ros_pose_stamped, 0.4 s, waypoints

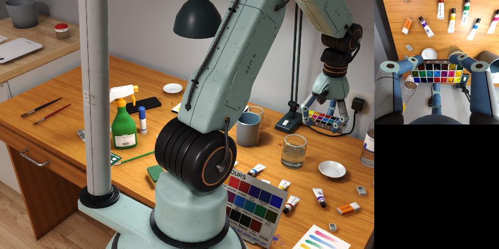R 456 -109 961, -1 0 -100, 48 88 -1, 68, tips 0 -39 145, 33 19 146, -42 24 146. Base. Camera -567 -359 1615, 68 48 -56, 57 -82 -1
pose: {position: {x: 0.4559, y: -0.1086, z: 0.9606}, orientation: {x: -0.246, y: -0.969, z: 0.003, w: 0.007}}
gripper: {position: 0.0681}
thumb: {thumb_x: 0.0000, thumb_y: -0.0393, thumb_z: 0.1455}
index: {index_x: 0.0334, index_y: 0.0185, index_z: 0.1461}
middle: {middle_x: -0.0421, middle_y: 0.0245, middle_z: 0.1463}
base: {forward: 0.0000, left: 0.0000, turn_left: 0.000}

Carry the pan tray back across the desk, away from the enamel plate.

pose: {position: {x: 0.5484, y: -0.0822, z: 0.9264}, orientation: {x: -0.258, y: -0.966, z: 0.001, w: 0.003}}
gripper: {position: 0.0533}
thumb: {thumb_x: -0.0010, thumb_y: -0.0370, thumb_z: 0.1450}
index: {index_x: 0.0246, index_y: 0.0206, index_z: 0.1448}
middle: {middle_x: -0.0258, middle_y: 0.0160, middle_z: 0.1433}
